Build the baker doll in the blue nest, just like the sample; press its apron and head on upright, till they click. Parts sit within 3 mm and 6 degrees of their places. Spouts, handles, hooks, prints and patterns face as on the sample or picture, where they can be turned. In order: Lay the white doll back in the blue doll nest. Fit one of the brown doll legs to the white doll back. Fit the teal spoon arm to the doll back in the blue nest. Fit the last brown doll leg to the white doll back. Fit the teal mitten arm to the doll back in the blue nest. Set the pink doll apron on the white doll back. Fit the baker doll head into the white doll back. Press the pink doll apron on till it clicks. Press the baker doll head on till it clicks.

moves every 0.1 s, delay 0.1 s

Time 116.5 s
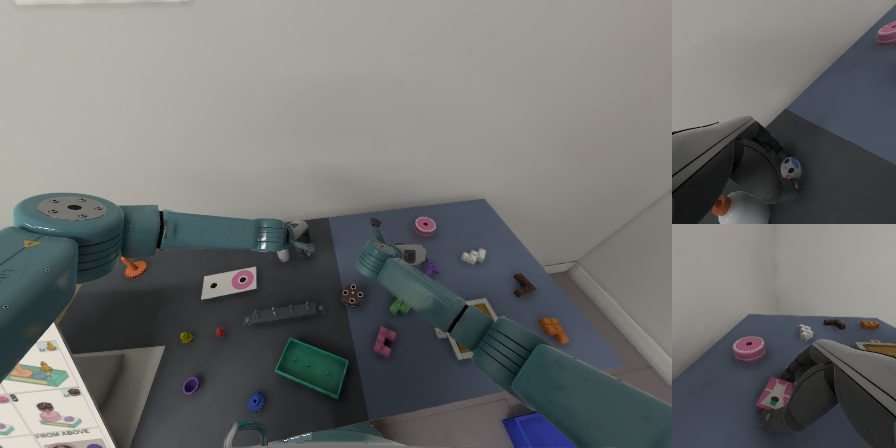C548 R551649357506577564600500491031t516513625i515576625m506543575e568602273 L479648357517598499492500400019t515477624i515430626m507456565e417562299 E500548

Rt500502500i500498500
Rt500505499i501494499m500500497
Rt500506499
Rt500508499i501492499m500500497
Ri500493499m500500497
Rm500500497
Rm500500497
Rm500500497
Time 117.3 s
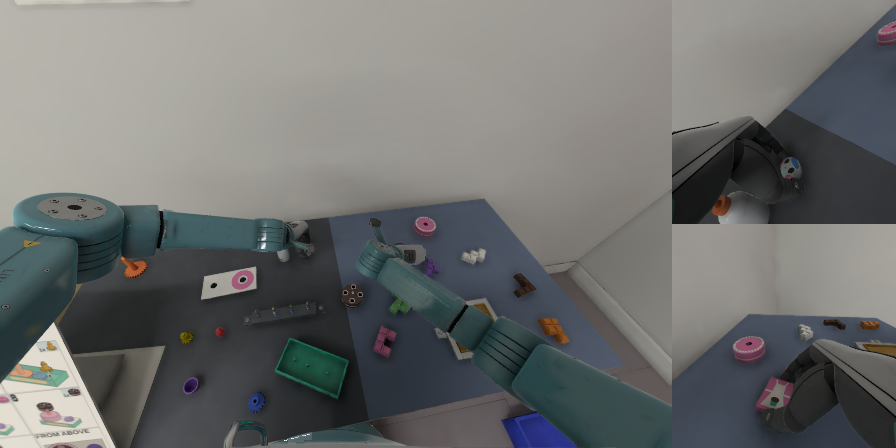C548 R552649357506577564600500491030t515514624i515574625m506543569e568602273 L479648357517598499492500400019t515477624i515430626m507456565e417562299 E500548

R500498500 L500498500
R500490500m500500497 L500489500500499500500
R501480500500498500500 L500477500500498499500
R501472498500493500500 L499464500499495496500e486479500
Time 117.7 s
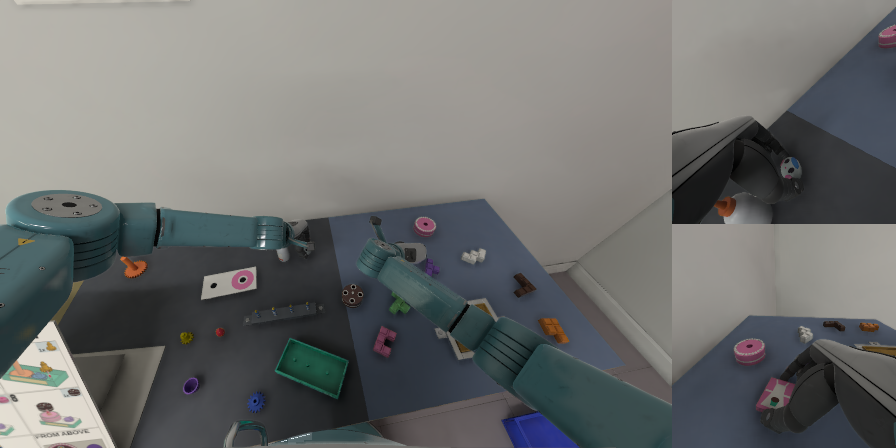C548 R551646357505577564600500491030t515514624i515574625m506544566e568602273 L479645357517598499493500400019t515477624i515430626m507456565e417561299 E500548

R501468496501487499500 L496456499499491493500e481477498
R501466493501484500500 L492451497500488491500e474477493
R500465490501482500500 L487449494501487490500e470478489
R500464489501482500500 L481449492501487490500e467479485
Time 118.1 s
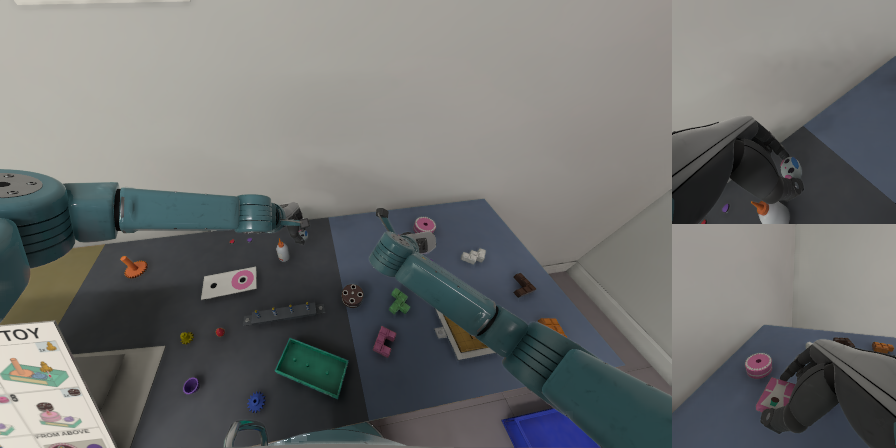C548 R551632355493576565599500510030t515514624i515574625m506543565e579601271 L477626357528596502507500400019t515477624i515430626m507456565e409552298 E500548

R500464488501482500500e535489494 L478451491501487490500e467481482
R500464489502482501500e534486494 L477452490501487490500e468482479
R500463489502482501500e532485494 L477452490502487490500e470483478
R500464488501482500500e530484494 L477452489503487491500e473484477
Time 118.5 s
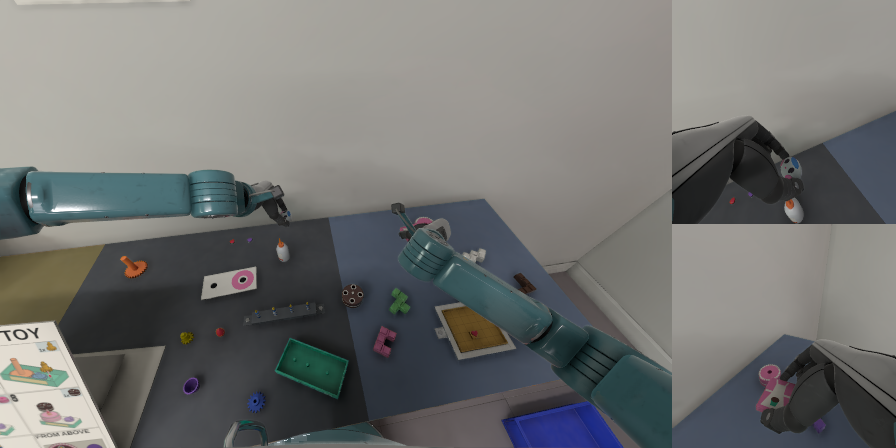C548 R551617350476574562593500536030t515514624i515574625m506543565e594597268 L468605353541591511526500403019t515477624i515430626m507456565e395544290 E500548

R500464489501482500500e529482495 L477452489503487491500
R500464489501482501500e529479495 L477452490503488491500
R500463489501482501500 L477453490503488491500
R500463490501482501500 L479456490504488492500
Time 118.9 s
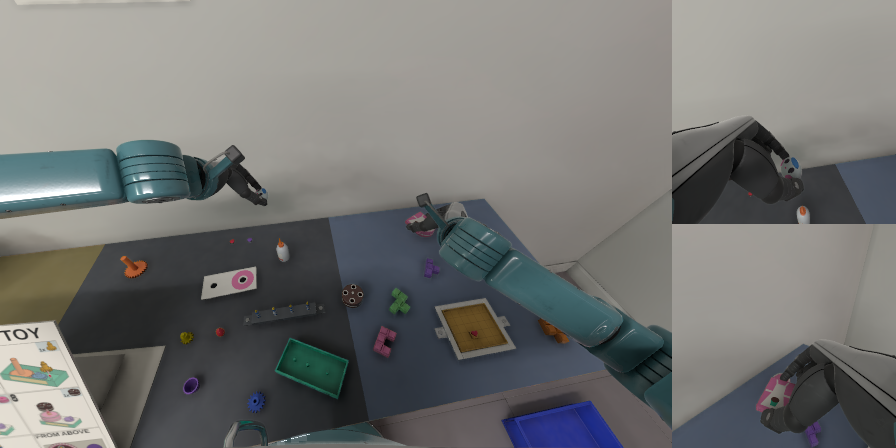C548 R550601344460573555580500559030t515514624i515574625m506543565e606589266 L458584349549584524543500410019t515477624i515430626m507456565e384537280 E500548

R500464490500482501500 L481461491504489493500
R500464490500482501500 L485469493503492495500
R500464490501482501500 L490478495502494497500
R500464489501482501500e523469492 L495488498501497498500
